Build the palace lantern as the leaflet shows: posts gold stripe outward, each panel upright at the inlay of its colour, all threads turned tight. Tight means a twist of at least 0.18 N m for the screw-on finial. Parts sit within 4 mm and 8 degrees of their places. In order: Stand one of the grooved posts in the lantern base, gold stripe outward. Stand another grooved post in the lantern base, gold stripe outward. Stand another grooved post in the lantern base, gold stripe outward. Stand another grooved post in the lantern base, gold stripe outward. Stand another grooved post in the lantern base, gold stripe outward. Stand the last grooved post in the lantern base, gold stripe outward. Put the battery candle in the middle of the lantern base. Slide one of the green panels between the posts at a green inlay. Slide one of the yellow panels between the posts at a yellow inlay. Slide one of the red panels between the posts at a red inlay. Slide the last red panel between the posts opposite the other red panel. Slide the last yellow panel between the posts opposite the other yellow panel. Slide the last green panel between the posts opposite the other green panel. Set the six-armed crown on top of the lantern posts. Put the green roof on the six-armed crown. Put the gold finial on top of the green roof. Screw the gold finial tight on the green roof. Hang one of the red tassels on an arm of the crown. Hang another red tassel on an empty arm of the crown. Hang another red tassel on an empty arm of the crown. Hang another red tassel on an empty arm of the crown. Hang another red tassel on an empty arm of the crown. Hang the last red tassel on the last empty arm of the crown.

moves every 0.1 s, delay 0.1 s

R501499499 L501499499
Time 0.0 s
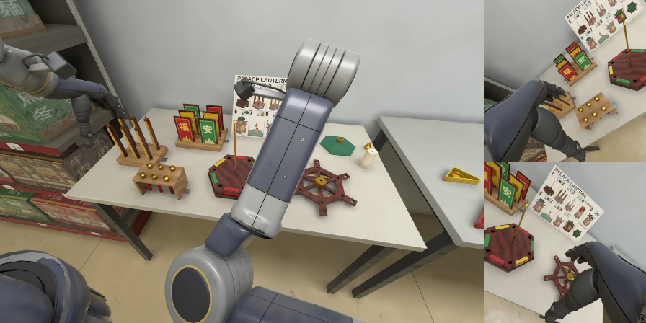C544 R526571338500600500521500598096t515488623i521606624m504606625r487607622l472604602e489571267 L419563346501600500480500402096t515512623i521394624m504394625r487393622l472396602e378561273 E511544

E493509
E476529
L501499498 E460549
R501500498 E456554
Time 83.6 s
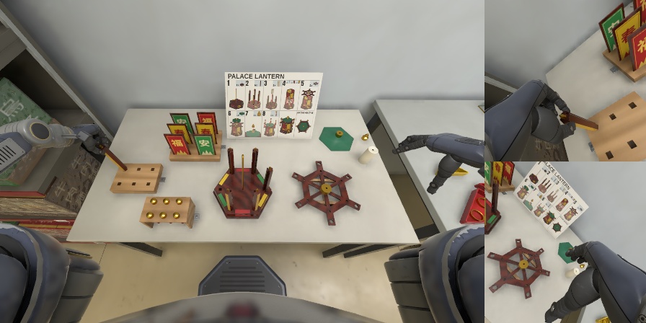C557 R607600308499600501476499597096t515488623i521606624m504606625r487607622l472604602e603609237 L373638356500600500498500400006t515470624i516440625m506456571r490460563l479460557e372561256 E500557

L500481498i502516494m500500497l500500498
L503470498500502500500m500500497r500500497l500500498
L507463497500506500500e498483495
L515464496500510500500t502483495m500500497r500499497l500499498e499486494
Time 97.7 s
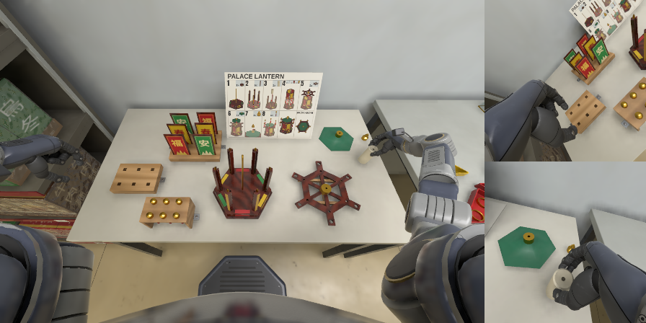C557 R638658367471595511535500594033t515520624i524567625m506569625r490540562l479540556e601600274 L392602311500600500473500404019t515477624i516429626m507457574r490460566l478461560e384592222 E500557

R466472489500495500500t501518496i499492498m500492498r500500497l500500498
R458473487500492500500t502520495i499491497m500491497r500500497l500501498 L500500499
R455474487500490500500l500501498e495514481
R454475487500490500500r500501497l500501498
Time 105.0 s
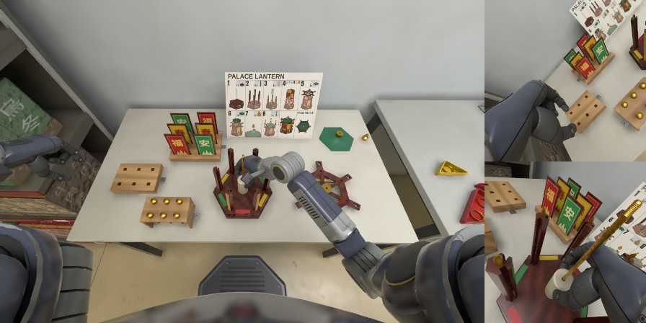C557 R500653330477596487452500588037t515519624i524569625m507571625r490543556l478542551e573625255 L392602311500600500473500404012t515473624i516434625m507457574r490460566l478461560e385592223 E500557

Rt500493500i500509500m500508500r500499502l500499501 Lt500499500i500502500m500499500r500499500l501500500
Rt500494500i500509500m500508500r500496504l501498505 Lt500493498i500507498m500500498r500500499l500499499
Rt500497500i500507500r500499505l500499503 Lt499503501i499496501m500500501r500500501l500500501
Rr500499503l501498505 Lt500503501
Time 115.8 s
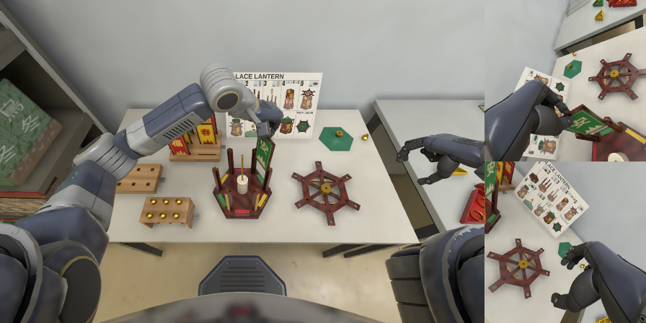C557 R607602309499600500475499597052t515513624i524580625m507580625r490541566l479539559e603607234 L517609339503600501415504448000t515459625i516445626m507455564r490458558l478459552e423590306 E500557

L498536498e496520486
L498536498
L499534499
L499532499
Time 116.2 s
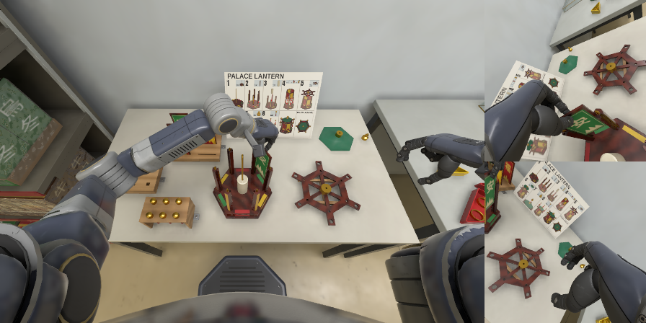C557 R607601309499600500475499597052t515513624i524580625m507580625r490541566l479539559e604607234 L517627339504600502415504448000t515459625i516445626m507455564r490458558l478459552e421599300 E500557

L498528499501500499500
L498520498
L499512498
L499505499
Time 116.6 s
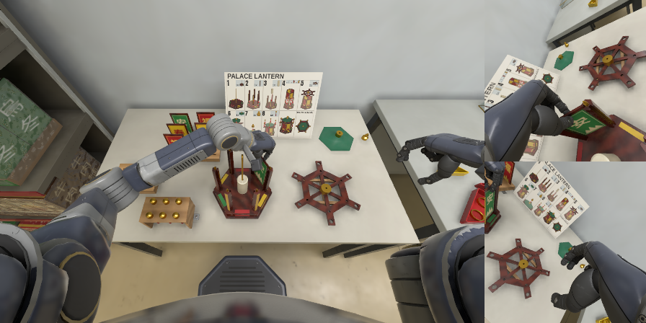C557 R607601309500600500475499597052t515513624i524580625m507580625r490541566l479539559e604607234 L517636339505600503415506448000t515459625i516445626m507455564r490458558l478459552e421604295 E500557

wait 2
Lt501496499i501504499
Lt500501500i500501500
Lt500502500i500499500
Lt500503500i500497500
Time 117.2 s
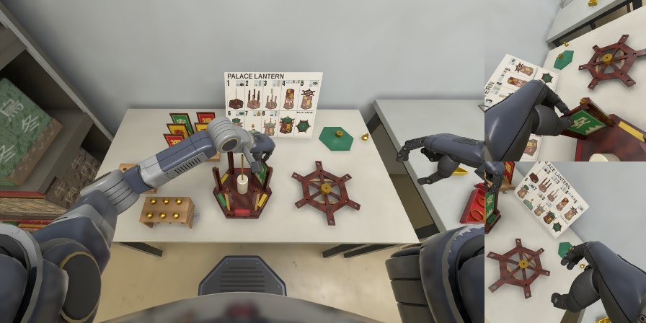C557 R607601309499600500475499597052t515513624i524580625m507580625r490541566l479539559e604607234 L517637339505600503415506448000t515461625i516444626m507455564r490458558l478459552e421604295 E500557

Lt500503500i499496500
Lt500508500i499492500m500500502r500500502l500500502
Lt500510499i499492499m500502504r500500503l500500503
Lt500508499m500502505r500501504l500500503
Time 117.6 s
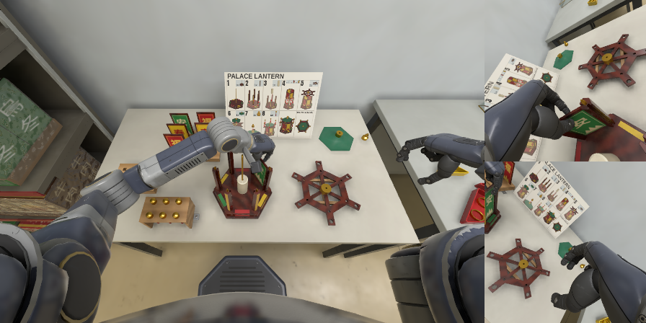C557 R607601309499600500475499597052t515513624i524580625m507580625r490541566l479539559e604607234 L517637339505600503415505448006t515468625i515437626m507456566r490459560l478459554e421604295 E500557

Lt500504500m500501504r500500504l501502503
Lt500501500i500499500m500501503l501502503
L499493499m500500502r500500502l501501503
L499481499m499500502r500500502l500500502e499489509
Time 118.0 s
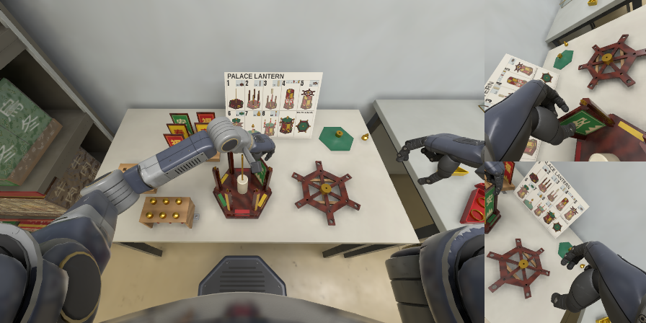C557 R607601309500600500475499597052t515513624i524580625m507580625r490541566l479539559e604607234 L517636338505600503415506448011t515472624i515434625m507458571r490459564l479461558e421604295 E500557

L495471503500497500500m499500502l500500502
L486465511500491501500m500500502r500500502
L479470516499486501500m500499502r500501501
L475482520499484500500
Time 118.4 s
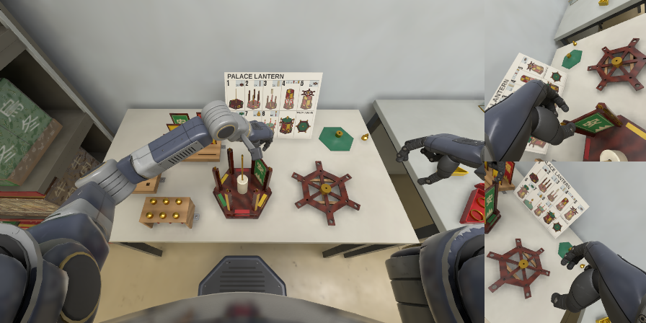C557 R607601309499600500475499597052t515513624i524580625m507580625r490541566l479539559e603607234 L512623343503600503422504438011t515472624i515434625m506458573r490459566l479461560e420598300 E500557

L470493525499483500500
L464501530499483501500m500499501e489497497
L461504533500484501500e488497496
L460505534500485501500e490498496
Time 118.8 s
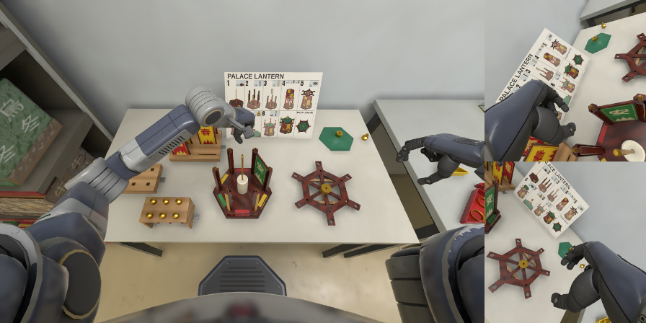C557 R607601309499600500475499597052t515513624i524580625m507580625r490541566l479539559e604607234 L497622356502600502440503420011t515472624i515434625m506456574r490460566l479461560e415597298 E500557

L460505534500485501500e492497497
L460504534500484500500e493496498
L460504533500484500500
L460505533499485501500
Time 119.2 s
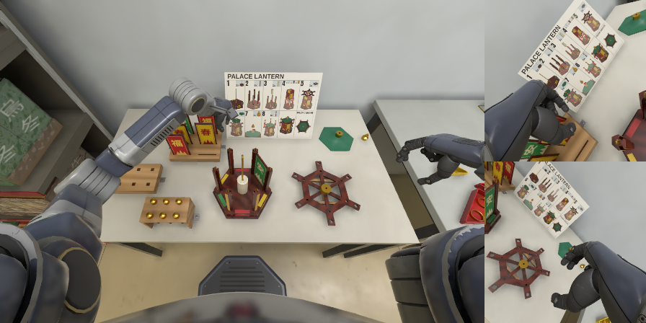C557 R607602309499600500475499597052t515513624i524580625m507580625r490541566l479539559e603607234 L480625372501600502461502408011t515472624i515434625m506456574r490460566l479461560e412596297 E500557

L463506531499484501500
L467508528500483500500
L471515525500483500500
L474525521500485501500
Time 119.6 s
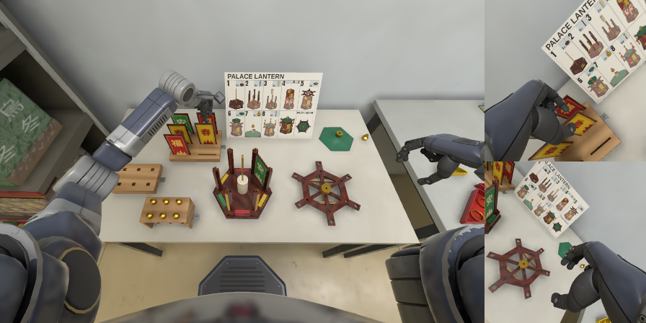C557 R607602309500600500475499597052t515513624i524580625m507580625r490541566l479539559e604607234 L465629386501600500485500401011t515472624i515434625m506456574r490460566l479461560e413595299 E500557

L481530515500489501500e505504501
L491531507500493500500e505506499
L497526501501496500500
L500520498
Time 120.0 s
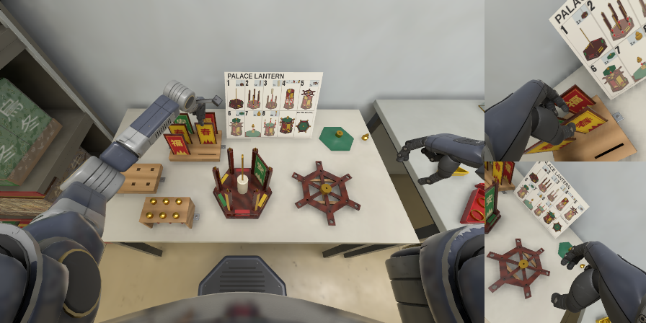C557 R607601308500600500475499597052t515513624i524580625m507580625r490541566l479539559e604607234 L460642390500600500498500400011t515472624i515434625m506456574r490460566l479461560e415597298 E500557

L500512498
hold
hold
hold
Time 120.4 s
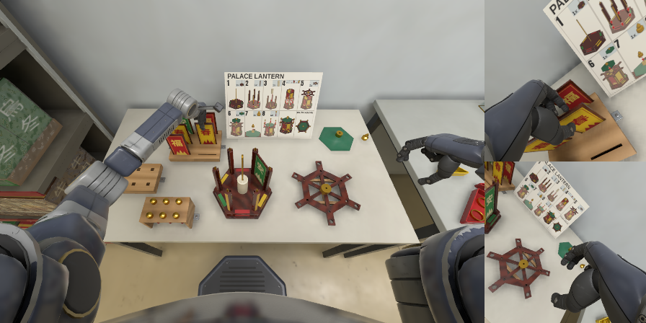C557 R607601309500600500475499597052t515513624i524580625m507580625r490541566l479539559e604607234 L460645390500600500498500400011t515472624i515434625m506456574r490460566l479461560e416599297 E500557

Lt500496500i500504500
hold
Lt500496500i500504500
Lt500496500i500504500
Lt500496500i500504500
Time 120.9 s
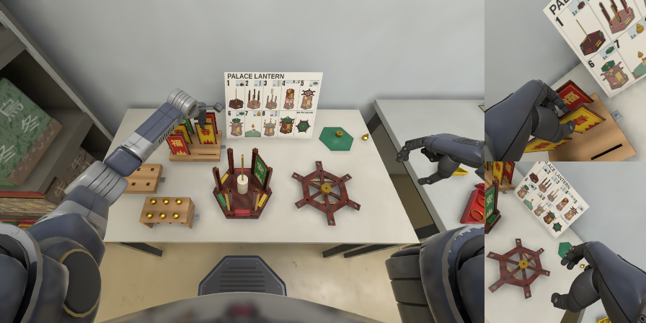C557 R607601309500600500475499597052t515513624i524580625m507580625r490541566l479539559e604607234 L460645390500600500498500400004t515467624i515439625m506456574r490460566l479461560e416599297 E500557

Lt500496500i500505500
Lt500496500i501505500
Lt500496500i501505500
Lt500496500i501505500
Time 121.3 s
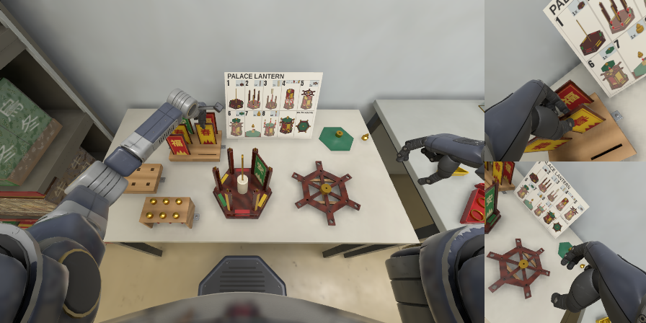C557 R607601309500600500475499597052t515513624i524580625m507580625r490541566l479539559e604607234 L460645390500600500498500400000t515462624i516444626m506456574r490460566l479461560e416599297 E500557

Lt500496500i501505500
Lt500497499i500504499m500500499
Lt501493497i501507496m500500497r500500498l500500498
L499494499r500500497l501500497
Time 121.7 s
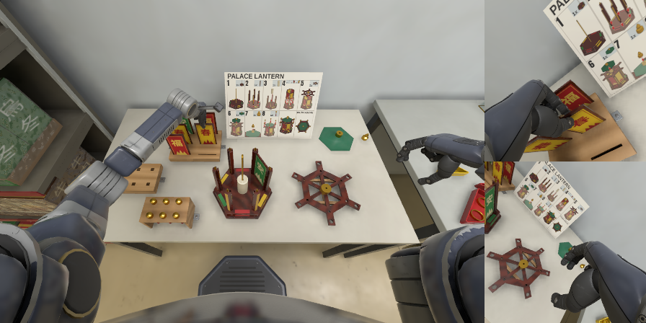C557 R607601309500600500475499597052t515513624i524580625m507580625r490541566l479539559e604607234 L460645390500600500498500400000t515462625i516447626m506456573r490460565l479461559e416598297 E500557

L499483499t501489497i502509497m500500497
L500472499500502500500m500500497r500500497l501499497
L501466498500507500500t500491498m500500497r500500497
L503462497500512500500e490483506
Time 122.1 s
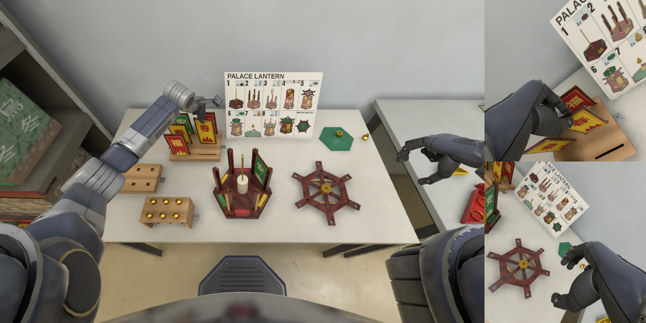C557 R607601309500600500475499597052t515513624i524580625m507580625r490541566l479539559e604607234 L460635390500600500493500400000t515460624i517446626m506456569r491460561l479460556e414595299 E500557

L506460495500516500500t501492498m500500497r500500497l500500498
L511460492500518500500
L516463489500518499500
L519469487500518499500t502491497m500499498r499499499l500499498
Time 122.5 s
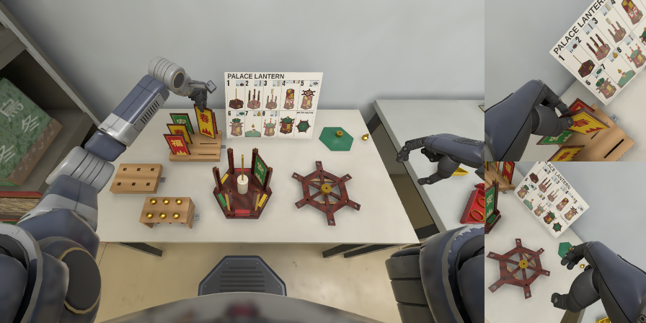C557 R607601309500600500475499597052t515513624i524580625m507580625r490541566l479539559e604607234 L465618387500600501468501405000t514460625i517446626m506456567r491460559l479460554e411588302 E500557

L519477488500518500500
L519482488500518500500
L521484487500517499500m500500499r500498499e502491506
L526485484500517499500
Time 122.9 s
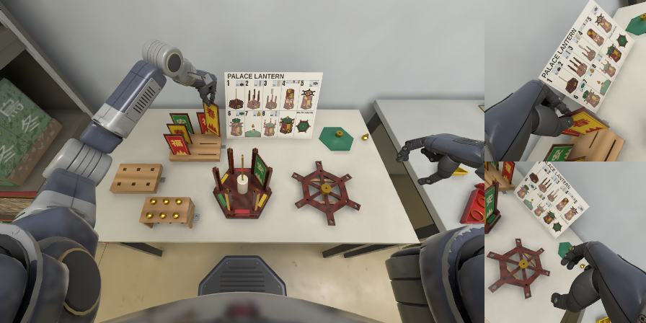C557 R607601309500600500475499597052t515513624i524580625m507580625r490541566l479539559e604607234 L475609382501600501443501418000t515460625i517446626m506455565r490459558l479459552e412585304 E500557

L530485481500518499500
L532484479500518499500
L531484478501518500500
L530485477501518500500
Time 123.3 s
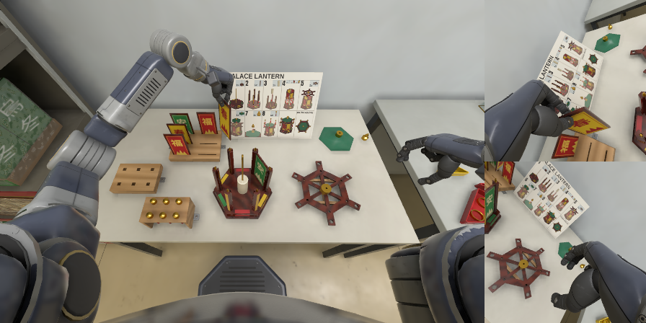C557 R607601309500600500475499597052t515513624i524580625m507580625r490541566l479539559e604607234 L488602373501600502423502437000t515460625i517446626m506455564r490457557l479459552e416582307 E500557

L528485475500518499500
L525485473500517499500e508492507
L522485472500517500500
L520485470500518500500
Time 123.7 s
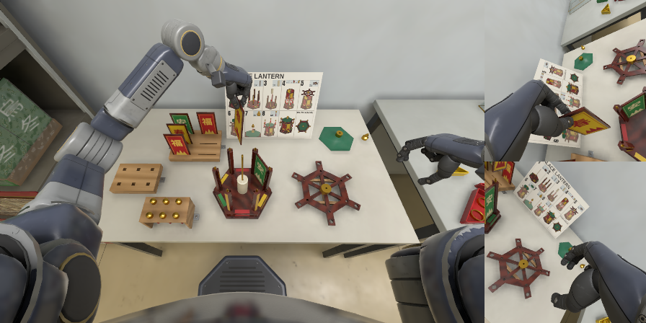C557 R607601309500600500475499597052t515513624i524580625m507580625r490541566l479539559e604607234 L500596361502600502409503460000t515460625i517446626m506455564r490457557l479459552e419579310 E500557

L518485468499518499500t503492497
L516485466499518499500
L514485464500518499500
L512485463500518499500
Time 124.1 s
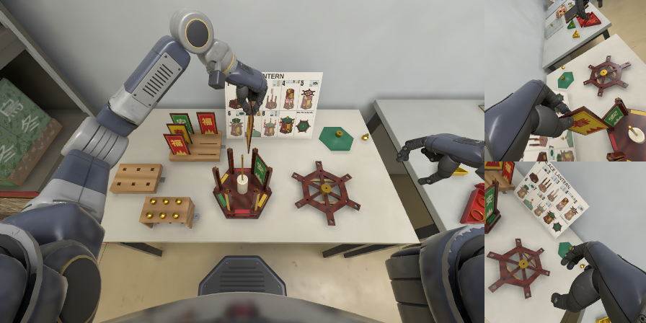C557 R607601309499600500475499597052t515513624i524580625m507580625r490541566l479539559e604607234 L508589347504600501401504487000t516460624i517446626m506455564r490457557l479459552e423578312 E500557

L511485464500518500500e507494504
L510488467500517500500e507494504
L508491470499518499500e509496504
L506493475499518499500
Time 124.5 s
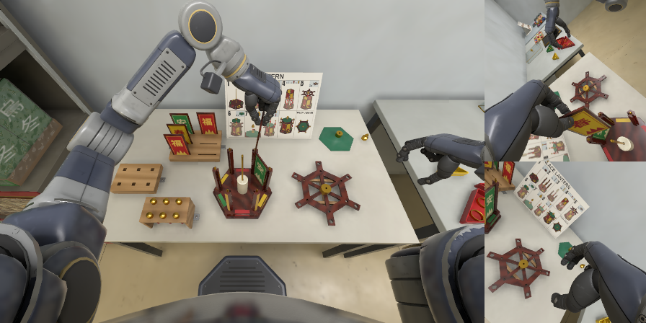C557 R607601309499600500475499597052t515513624i524580625m507580625r490541566l479539559e603607234 L513584331504600499402504518000t516461624i517446626m506455564r490457557l479459552e426576314 E500557

L506495479500517500500
L506502477500517500500
L508512473499517499500
L506519477499514499500
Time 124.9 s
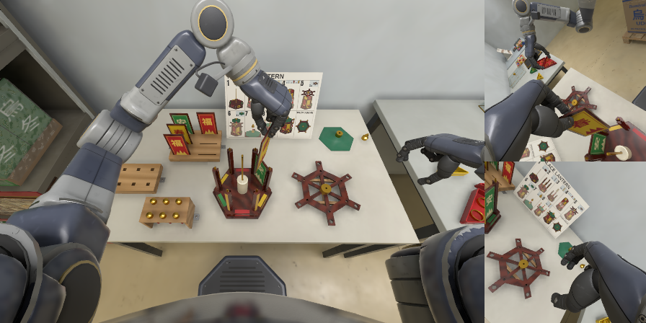C557 R607601309499600500475499597052t515513624i524580625m507580625r490541566l479539559e603607234 L516586322505600498408505540000t516461624i517446626m506455564r490457557l479459552e431578314 E500557

L502521488500509500500
L499520496500504500500
L499517499
L499511500
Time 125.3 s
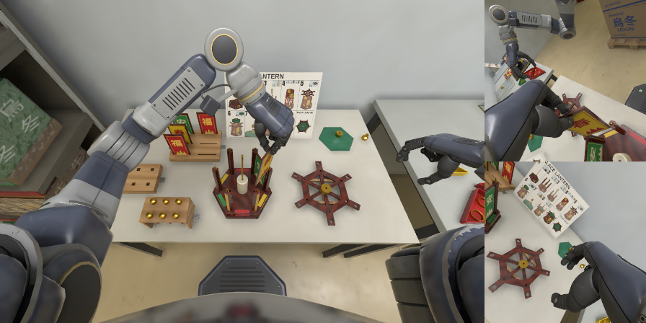C557 R607601309500600500475499597052t515513624i524580625m507580625r490541566l479539559e603607234 L517595319505600498412505547000t516461624i517446626m506455564r490457557l479459552e432584312 E500557

L499504499500500500500
hold
hold
hold
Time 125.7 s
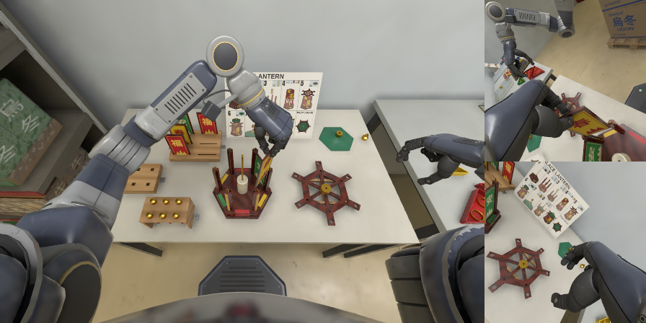C557 R607601309500600500475499597052t515513624i524580625m507580625r490541566l479539559e603607234 L517596319505600497412505547000t516461624i517446626m506455564r490457557l479459552e432584312 E500557

L497499500499497498500e494501498
L496499500499493497500
L497499500499494497500
L498499499499496497500
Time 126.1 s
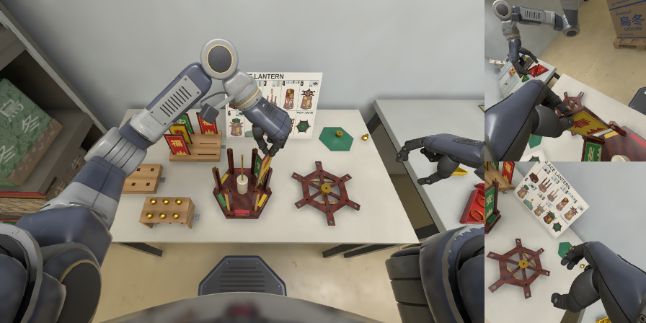C557 R607601309499600500475499597052t515513624i524580625m507580625r490541566l479539559e603607234 L516596319508600496409509541000t516461624i517446626m506455564r490457557l479459552e429586310 E500557

hold
L499500499
hold
hold
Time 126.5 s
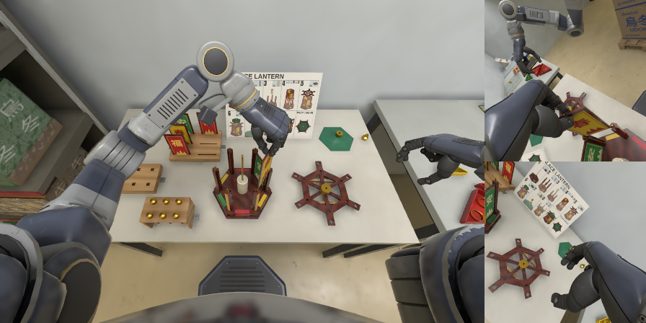C557 R607602309499600500475499597052t515513624i524580625m507580625r490541566l479539559e603607234 L516596319510599496409510540000t516461624i517446626m506455564r490457557l479459552e428587310 E500557

hold
hold
hold
L498499499
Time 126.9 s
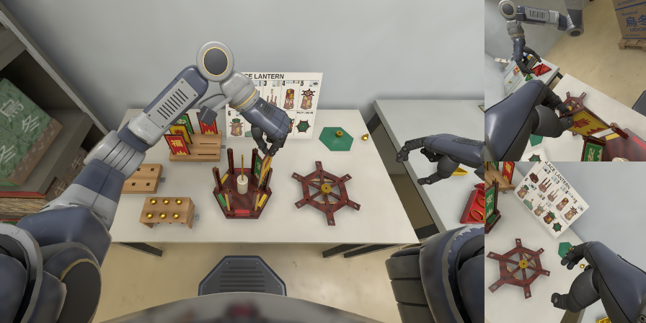C557 R607601309499600500475499597052t515513624i524580625m507580625r490541566l479539559e603607234 L516596319510599496409510540000t516461624i517446626m506455564r490457557l479459552e428587310 E500557

hold
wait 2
L500500498
L501501497500499500500
L500502497
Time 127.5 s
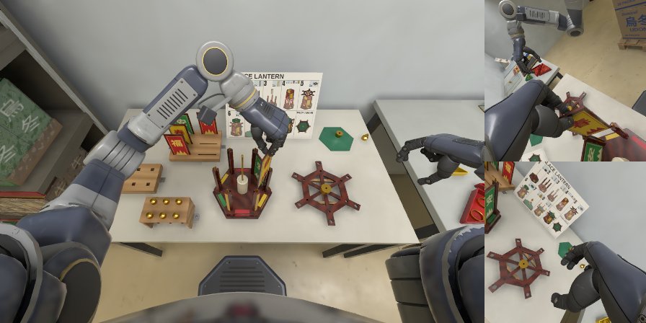C557 R607601309500600500475499597052t515513624i524580625m507580625r490541566l479539559e603607234 L516596319510599496409510539000t516461624i517446626m506455564r490457557l479459552e428587310 E500557

L499502498
L498504499
L499505499
L499503499
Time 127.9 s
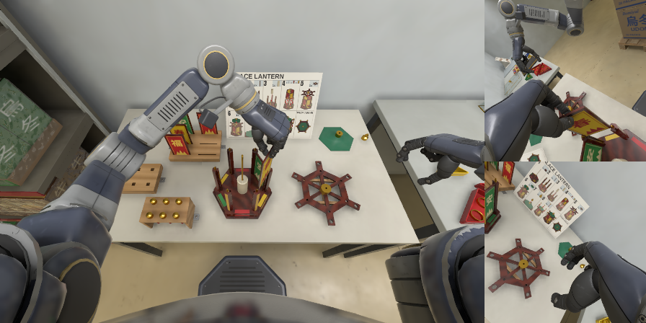C557 R607602309499600500475499597052t515513624i524580625m507580625r490541566l479539559e603607234 L516598319509599496408510539000t516461624i517446626m506455564r490457557l479459552e428588309 E500557

hold
hold
L499511499
L499524499
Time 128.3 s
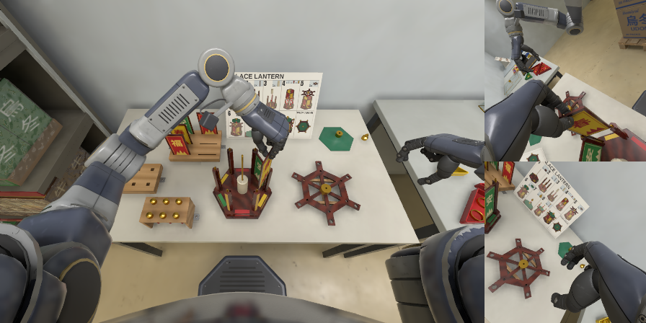C557 R607602309499600500475499597052t515513624i524580625m507580625r490541566l479539559e603607234 L516599319510599496408510539000t516461624i517446626m506455564r490457557l479459552e428590308 E500557

L498531499
L498533499e495516489
L499535499e496515488
L499535499e498516487
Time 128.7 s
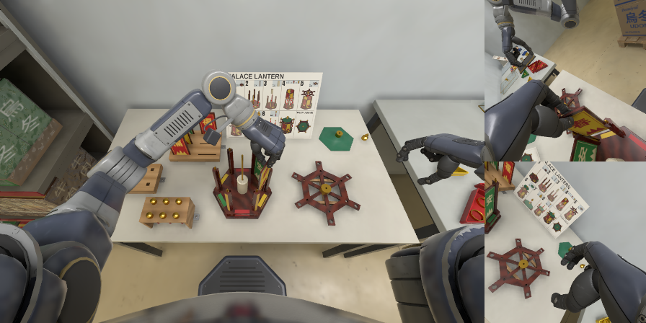C557 R607601309500600500475499597052t515513624i524580625m507580625r490541566l479539559e604607234 L516613319509599496408510539000t516461624i517446626m506455564r490457557l479459552e426597303 E500557

L499535499500501499500e499516487
L498535499
L498532499
L499528499
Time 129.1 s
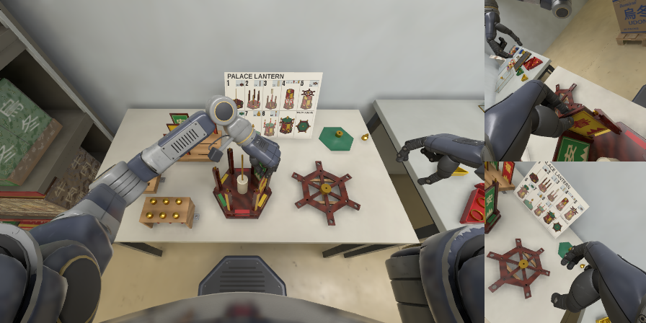C557 R607601309499600500475499597052t515513624i524580625m507580625r490541566l479539559e603607234 L516629319510599495409511540000t516461624i517446626m506455564r490457557l479459552e426604297 E500557

L499520499
L499512499
hold
L499500499
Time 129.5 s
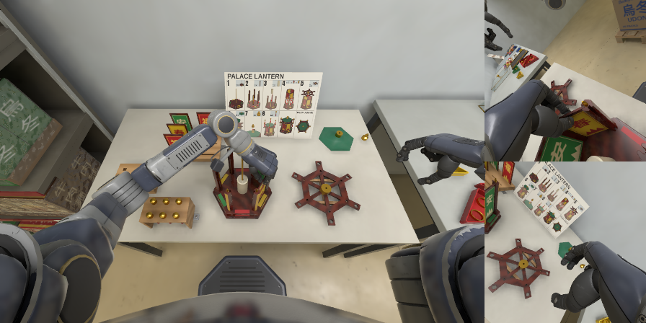C557 R607601309499600500475499597052t515513624i524580625m507580625r490541566l479539559e604607234 L516637319510599496409511539000t516460624i517446626m506455564r490457557l479459552e426607295 E500557

hold
L499500499
Lt502494498i500508497
Lt501498499i500503499
Lt500501500i500499500
Lt500502500i501497500
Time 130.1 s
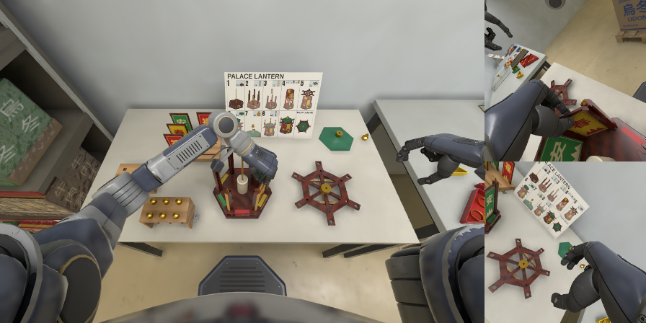C557 R607601309499600500475499597052t515513624i524580625m507580625r490541566l479539559e604607234 L516637319510599496409511540000t515462624i517446626m506455564r490457557l479459552e426607295 E500557

Lt500503500i500496500
Lt500504500i500496500
Lt500510500i498489500m500501504r500502503l500501503
Lt500507500i498491499m500500504r500502504
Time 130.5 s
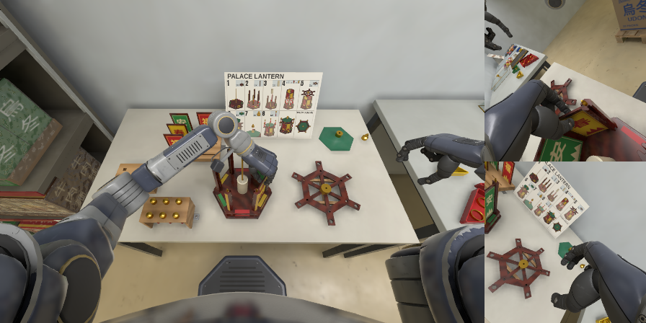C557 R607601309499600500475499597052t515513624i524580625m507580625r490541566l479539559e603607234 L516637319510599496409511539001t515465624i517442626m506455564r490458557l479459552e426607295 E500557

Lt500505500i499494499m500499505r500503504
Lm500499504r500502503l501502503
L499497499m500500502r500501503l501502503
L499487499i499500500m500500502
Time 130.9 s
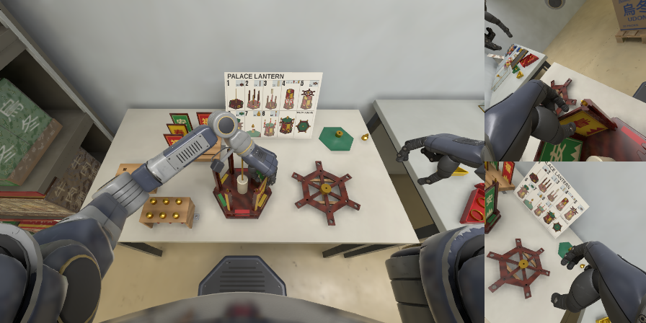C557 R607601309500600500475499597052t515513624i524580625m507580625r490541566l479539559e604607234 L516636319510599496409511539012t515471624i516434625m506455571r490461563l479462557e426607295 E500557

L499475499500499500500m500500502r500500502l500500502
L499464499500492501500r500499501e495487510
L499456498500486501500i500501500r500499501e493486510
L497453499500483501500m500501501r500499501l500499501e493486510
